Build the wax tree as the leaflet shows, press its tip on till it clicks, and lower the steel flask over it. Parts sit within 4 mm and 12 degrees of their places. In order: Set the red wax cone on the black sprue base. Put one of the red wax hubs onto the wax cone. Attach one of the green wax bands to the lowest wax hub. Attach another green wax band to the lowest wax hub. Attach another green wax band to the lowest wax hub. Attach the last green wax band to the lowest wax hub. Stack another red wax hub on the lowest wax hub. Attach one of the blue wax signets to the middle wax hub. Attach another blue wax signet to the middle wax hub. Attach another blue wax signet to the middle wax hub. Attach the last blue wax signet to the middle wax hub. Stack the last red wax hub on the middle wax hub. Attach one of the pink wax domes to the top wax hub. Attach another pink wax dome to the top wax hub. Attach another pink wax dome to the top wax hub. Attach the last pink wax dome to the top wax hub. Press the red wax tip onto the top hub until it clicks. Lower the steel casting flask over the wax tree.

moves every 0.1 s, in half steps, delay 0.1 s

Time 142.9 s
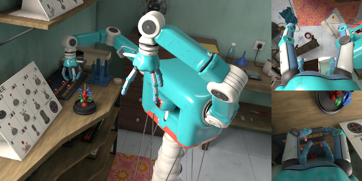C530 R418686592504599489411499454042t500473623i527500623m500528623r472500623e474632642 L512606438500600500449500586126t500573623i573500623m500427623r427500623e574588423

R467530600514492535500
R471532598514492535500
R474532598516492535500
R475532596515494534500
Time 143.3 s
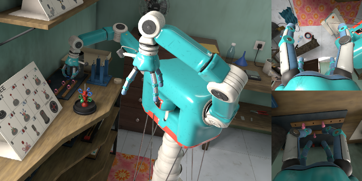C530 R412692611481598498416483448042t500473623i527500623m500528623r472500623e482628647 L512606438500600500449500586126t500573623i573500623m500427623r427500623e574588423

R478530586513494530500
R481526568512494524500
R485520544508496516500
R490516523
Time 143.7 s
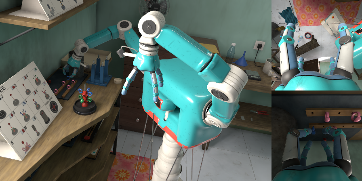C530 R406699629461592507424472442042t500473623i527500623m500528623r472500623e490624651 L512606438500600500449500586126t500573623i573500623m500427623r427500623e574588423

R496508509
R500500503
hold
R502496501502500501500
hold
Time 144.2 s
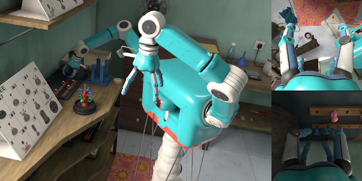C530 R406700630460591507424471442042t500473623i527500623m500528623r472500623e490624651 L512606438500600500449500586126t500573623i573500623m500427623r427500623e574588423

hold
hold
R497506500t500505500i495500500m500495500r506500500
R492514501
R490520503t500505500i495500500m500495500r506500500
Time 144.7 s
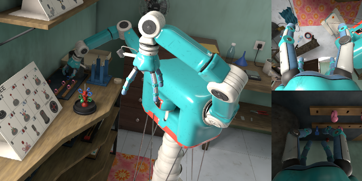C530 R405701630460591507424471442040t500474623i527500623m500527623r473500624e489625651 L512606438500600500449500586126t500573623i573500623m500427623r427500623e574588423

R490522503t500505500i495500500m500495500r506500500
R492516501t500505500i495500500m500495500r506500500
R496508499t500505500i495500500m500495500r506500500
R500502500t500505500i495500500m500495500r506500499
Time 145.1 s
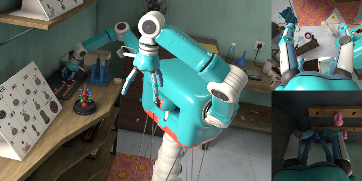C530 R403706631460591507424471442025t500481623i520500623m500520623r481500624e486627650 L512606438500600500449500586126t500573623i573500623m500427623r427500623e574588423

Rt500505500i495500500m500495500r506500499
Rt500505500i495500500m500495500r506500500
Rt500505500i495500500m500495500r505500500
Rt500505500i494500500m500495500r505500500
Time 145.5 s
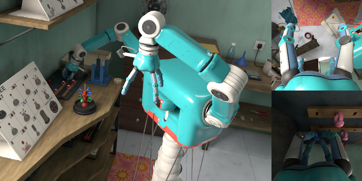C530 R403706631460591507424471442014t500487623i515500623m500515623r488500623e486627650 L512606438500600500449500586126t500573623i573500623m500427623r427500623e574588423

Rt500505500i494500500m500494500r506500500
Rt500505500i494500500m500494500r506500500
Rt500505500i494500500m500494500r506500500
Rt500503498i495500497m500495497r505500497
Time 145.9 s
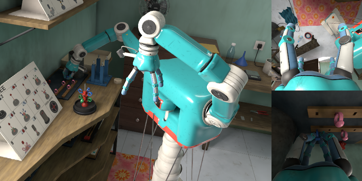C530 R403706631460591507424471442005t500492624i510500624m500511625r492500625e486627650 L512606438500600500449500586126t500573623i573500623m500427623r427500623e574588423

Rt500506495i490500493m500490493r510500493
Rr510500493
Rt500505497i491500495m500491495
Ri492500496r508500496
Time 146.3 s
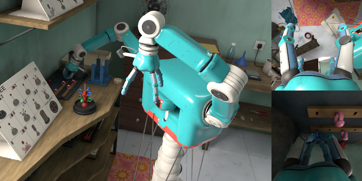C530 R403706631460591507424471442002t500494622i509500623m500510623r494500623e486627650 L512606438500600500449500586126t500573623i573500623m500427623r427500623e574588423

Rr507500496
R502496501
R502486501
R502476497
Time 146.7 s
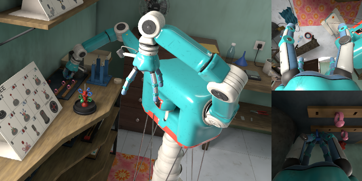C530 R403706631460591507424471442003t500494622i509500623m500510623r494500623e486627650 L512606438500600500449500586126t500573623i573500623m500427623r427500623e574588423

R508472483502496497500
R511474466506488492500
R512474444511480488500t500502499i494500497m500494497r504500498
R519474424515474484500
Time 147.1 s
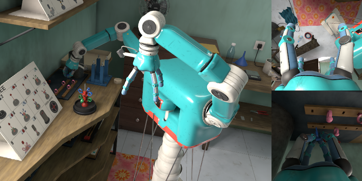C530 R405700623464593508428478434002t500494622i509500623m500509623r494500623e485627649 L512606438500600500449500586126t500573623i573500623m500427623r427500623e574588423

R523470410516470479500
R527468398518466476500
R528470393518464476500e441522458
R527474390515462476500m501494497e437520448
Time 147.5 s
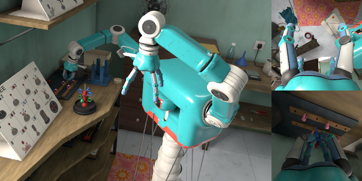C530 R410694602478597513445499416002t500494622i509500623m500510623r494500623e475632643 L512606438500600500449500586126t500573623i573500623m500427623r427500623e574588423

R527476390514462475500m501494497
R529484392512462474500m501494497
R524490388509462474500m501494497
R524492388508464476500m501494497r505501497
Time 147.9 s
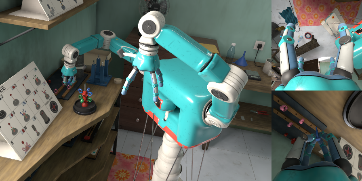C530 R416691577492598517473515405002t500494622i509500623m500510623r494500623e461638628 L512606438500600500449500586126t500573623i573500623m500427623r427500623e574588423

R538488393508462473500m501494497
R551482406508458469500i494501497m501494497r505501497e462506414
R560478423506460469500i494501497m501494497e477482430
R563476440503466472500i494501497m501494497r505501498e488468446
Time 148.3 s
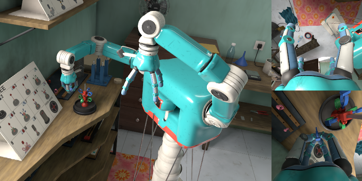C530 R425688558506597522503522403002t500494622i509500623m500510623r494500623e453640613 L512606438500600500449500586126t500573623i573500623m500427623r427500623e574588423

R556478459501474476500i494501497m501494497r505501498e494468461
R546484472500480480500i494501497m501494497e498476473
R534496485500488487500i494501497m501494497r505501497e500488487
R521502496500494493500i494501497m501494497r505501497e499498494
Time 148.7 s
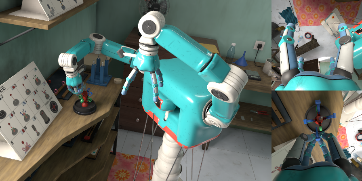C530 R437685549518595525525521405002t500494622i509500623m500510623r494500623e451633603 L512606438500600500449500586126t500573623i573500623m500427623r427500623e574588423

R510502500501496496500i494501497m501494497r505501497e500502500
Ri494501497m501494497e498506499
Ri494501497m501494497
Ri494501497m501494497r505501498
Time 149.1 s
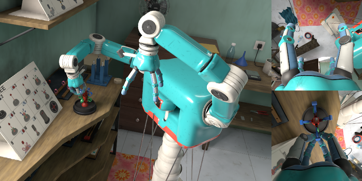C530 R438686549520594526527520406002t500494622i509500623m500510623r494500623e451634603 L512606438500600500449500586126t500573623i573500623m500427623r427500623e574588423

Ri494501497m501494497r505501498
Ri494501497m501494497
Ri494501497m501494497r505501497
Ri494501497m501494497r505501497
Ri494501497m501494497r505501497
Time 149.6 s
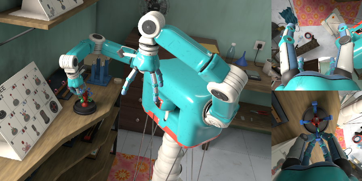C530 R438686549520595526527520406002t500494622i509500623m500510623r494500623e451634603 L512606438500600500449500586126t500573623i573500623m500427623r427500623e574588423

Ri494501497m501494497
R502498501i494501497m501494497
R503502500i494501497m502494497r505501498
R504506501i494501497m502493497r505501498
R504506501i494501497m502493497
R503502502i494501497m502493497r505501497
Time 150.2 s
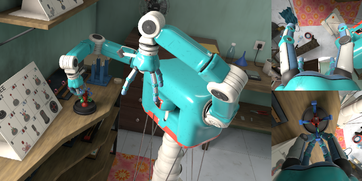C530 R438687549520595526527520406002t500494622i509500623m500510623r494500623e451634603 L512606438500600500449500586126t500573623i573500623m500427623r427500623e574588423

R503500502i494501497m502493497r505501497
R504502505i494501497m502493497r505501497
R504504508i494501497m502493496r505501497
R504504508i494501497m502493496r505501497
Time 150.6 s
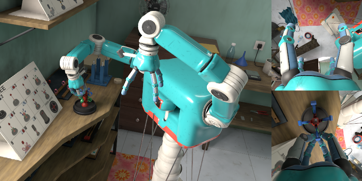C530 R439688549519595526527520406002t500494622i509500623m500510623r494500623e451635604 L512606438500600500449500586126t500573623i573500623m500427623r427500623e574588423

R502496501i494501497m502493496r505501497
Ri494501497m502492496r506501497
Rt500503498i493501497m502492496r506501497
Ri493501497m502492496r506501497
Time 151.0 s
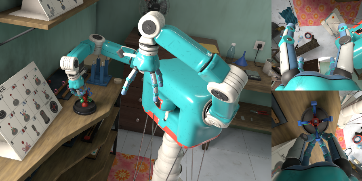C530 R439688549520595526527520406002t500494622i509500623m500510623r494500623e451635604 L512606438500600500449500586126t500573623i573500623m500427623r427500623e574588423

Ri493501497m502492496r506501497
Ri493501497m502492496r505501497
Rt500502499i494501497m502493496
R500494500499502502500i494501497m502493496
R498490499499506502500i494501497m502493496r505501498
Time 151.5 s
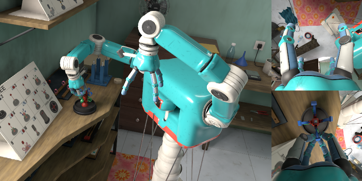C530 R439688549520594526527520406002t500494622i508500623m500510623r493500623e451635604 L512606438500600500449500586126t500573623i573500623m500427623r427500623e574588423

R498488499499510502500i494501497m502493496r505501498
R499488502499512502500m502493497r505501498
R499490502499512502500i494501497m502493496r505501497
R499494502499508502500i494501497m502493496r505501497
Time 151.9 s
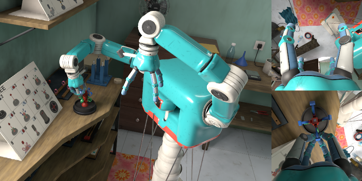C530 R438686549520595524521520404002t500494622i509500623m500510623r493500623e451634604 L512606438500600500449500586126t500573623i573500623m500427623r427500623e574588423

R502496501i494501497m502493496r505501497
Rm502493497r505501498
Ri494501498m502493497r505501498
Ri494501498m502493497r505501498
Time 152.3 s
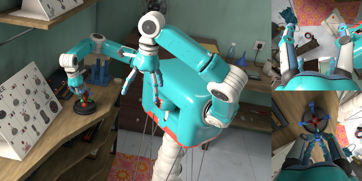C530 R438686549520595523517520403002t500494622i509500623m500510623r493500623e452634605 L512606438500600500449500586126t500573623i573500623m500427623r427500623e574588423

Ri494501497m502493496r505501497
Ri494501497m502493496r505501497
Ri494501497m502493496r505501497
Ri494501497m502493496r505501497
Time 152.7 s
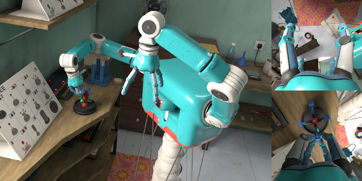C530 R438686549520595523517520403002t500494622i508500623m500510623r493500623e452634605 L512606438500600500449500586126t500573623i573500623m500427623r427500623e574588423

Ri494501497m502493496r505501497
Ri494501497m502493497r505501498
Ri494501497m502493497r505501498
R500502500i494501497m502493497r505501498
R500506497499500502500i494501497m502492496r505501497
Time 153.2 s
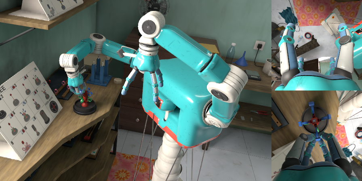C530 R438686549520595523517520403002t500494622i509500623m500510623r493500623e452634605 L512606438500600500449500586126t500573623i573500623m500427623r427500623e574588423

R501508498i494501497m502492496r505501497
R502504501499500502500i494501497m502492496r505501497
R502500504i494501497m502493496r505501498
R502500504i494501497m502493496r505501498
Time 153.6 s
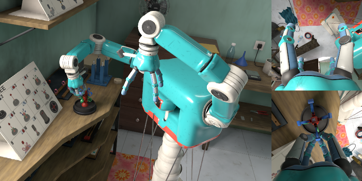C530 R438688549519596522517519403002t500494622i509500623m500510623r493500623e452635605 L512606438500600500449500586126t500573623i573500623m500427623r427500623e574588423

R504502505i494501497m502493496r505501497
R505504506i494501497m502493496r505501497
R504504508i494501497m502493496r505501497
R504504508i494501497m502493496r504501498
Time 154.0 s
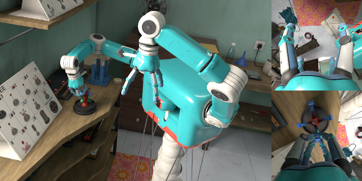C530 R438689550519596522517519403002t500494622i509500623m500510623r494500623e452635606 L512606438500600500449500586126t500573623i573500623m500427623r427500623e574588423

R504502508i494501497m502493496r504501498
R504500505i494501497m502493496r505501497
Ri494501497m502493496r505501497
Ri494501497m502492496r505501497
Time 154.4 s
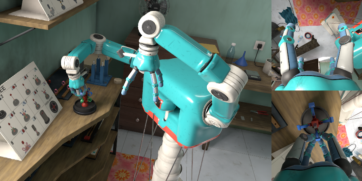C530 R439689551519596522517519403002t500494622i508500623m500510623r493500623e452635607 L512606438500600500449500586126t500573623i573500623m500427623r427500623e574588423

Ri494501498m502492497r505501498
Ri495501498m502492497r505501498
Ri494501497m502492496r505501498
Rt500503498i493501496m502491495r506501496
Rt500503499i494501497m502492496r505501497
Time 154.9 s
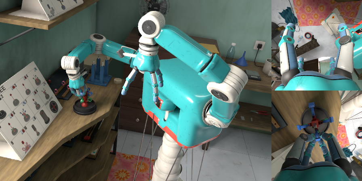C530 R439689551519596522517519403002t500494622i508500623m500510623r493500623e452635607 L512606438500600500449500586126t500573623i573500623m500427623r427500623e574588423

Rt500502499i495501497m502493496r505501497
Ri495501498m502493497r504501498
Ri495501497m502493496r504501498
Rt500501499i497501499m501496498r502501499
Rt500501500i499500500m500499500r501500500
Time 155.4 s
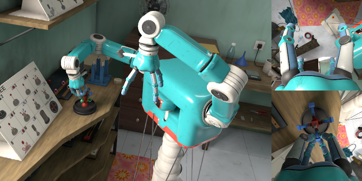C530 R439689551519596522517519403002t500494622i509500623m500510623r493500623e452635607 L512606438500600500449500586126t500573623i573500623m500427623r427500623e574588423

Rt500498500i502500500m500501500r499500500
Rt500497500i503500500m500503500r497500500
Rt500496500i504500500m500504500r496500500
Rt500492500i509500500m500508499r491500499
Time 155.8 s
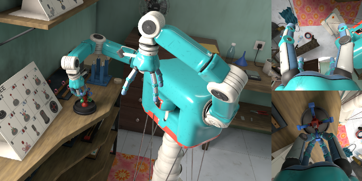C530 R439689551519596522517519403007t500491622i510500623m500512624r491500623e452635607 L512606438500600500449500586126t500573623i573500623m500427623r427500623e574588423

Rt500489501i513500501m500510500r489500500
Ri512500500m500507500
Ri505500500
Rt500498500m500501500
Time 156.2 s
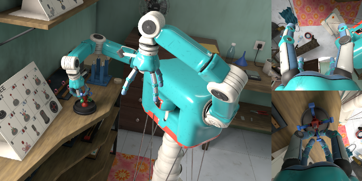C530 R439690551519596522517519403026t500481623i522500623m500521623r481500623e452635607 L512606438500600500449500586126t500573623i573500623m500427623r427500623e574588423

Ri499500500
Rr499500500
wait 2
R500486497t500495500i504500500m500505500r495500500
R495472496500502500500
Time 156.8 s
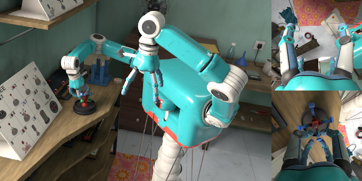C530 R439689551519596522517519403028t500479623i521500623m500521623r479500623e452635607 L512606438500600500449500586126t500573623i573500623m500427623r427500623e574588423

R488462503501514506500
R478458513500530513500t500498500
R460464533502546521500
R444478551501558526500
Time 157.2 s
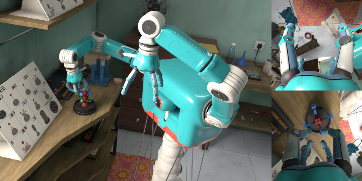C530 R433681554515597519494520402038t500474623i525500623m500526623r475500623e454632610 L512606438500600500449500586126t500573623i573500623m500427623r427500623e574588423

R429498564499562524500
R420518573498558523500e518500543
R419528574496554522500e519502542
R419528574493552522500
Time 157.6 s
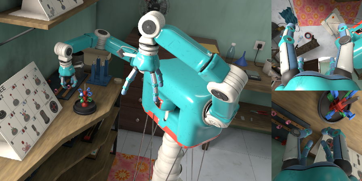C530 R416684569505599513449514415038t500474623i525500623m500526623r475500623e457631619 L512606438500600500449500586126t500573623i573500623m500427623r427500623e574588423

R421526576493554522500
R420526577490556523500
R420524577489556522500
R420524577487556520500
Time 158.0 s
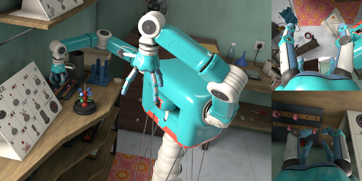C530 R397690586493600507418498443038t500474623i525500623m500526623r475500623e459634625 L512606438500600500449500586126t500573623i573500623m500427623r427500623e574588423

R420524577483556520500
R421524576483554520500
R432520564485546516500e493514492
R446518552486538512500
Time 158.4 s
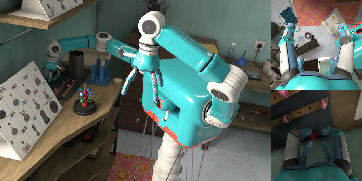C530 R380696602481598501404482481038t500474623i525500623m500526623r475500623e459639625 L512606438500600500449500586126t500573623i573500623m500427623r427500623e574588423

R466514532491524508500
R484514518496512505500
R494506505
hold
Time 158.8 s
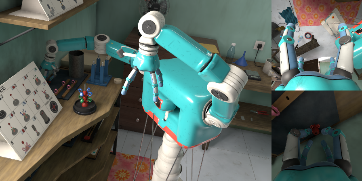C530 R375699607477597499403477494038t500474623i525500623m500526623r475500623e458641623 L512606438500600500449500586126t500573623i573500623m500427623r427500623e574588423

R502496501
hold
hold
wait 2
R503510500t500505500i496500500m500495500r505500500
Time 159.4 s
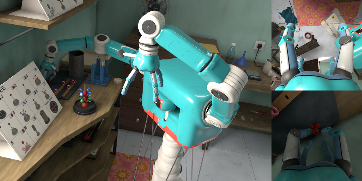C530 R375699607477597499403477494038t500474623i525500623m500526623r475500623e457641623 L512606438500600500449500586126t500573623i573500623m500427623r427500623e574588423

R503520500500498500500
R503524500t500505500i496500500m500495500r505500500
R500520500t500505500i496500500m500494500r505500500
R500512500t500505500i496500500m500494500r505500500
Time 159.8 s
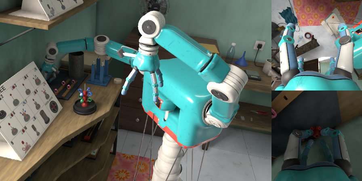C530 R375704606477597499403477493028t500479623i522500623m500521623r479500623e457643623 L512606438500600500449500586126t500573623i573500623m500427623r427500623e574588423

Rt500505500i496500500m500494500r505500500
R503498500t500505500i496500500m500494500r506500500
Rt500505500i496500500m500494500r506500500
Rt500505500i496500500m500494499r506500499
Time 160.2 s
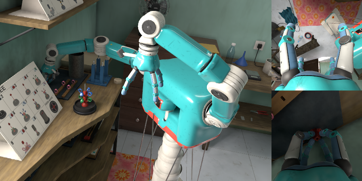C530 R375705606477597499403477493015t500486623i517500623m500514624r485500624e457644623 L512606438500600500449500586126t500573623i573500623m500427623r427500623e574588423

Rt500503500i496500500m500498499r506500499
Rt500500499i495500500r501500499
Rt500499499i495500500
Rt500503499i499500499m500497498r503500498
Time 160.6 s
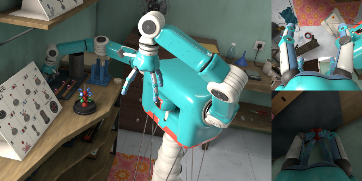C530 R375705606477597499403477493013t500487624i514500623m500514624r488500624e457643623 L512606438500600500449500586126t500573623i573500623m500427623r427500623e574588423

Rt500507498i495500497m500492497r510500496
Ri496500497r509500496
Rt500505498i495500497r508500497
R502496501
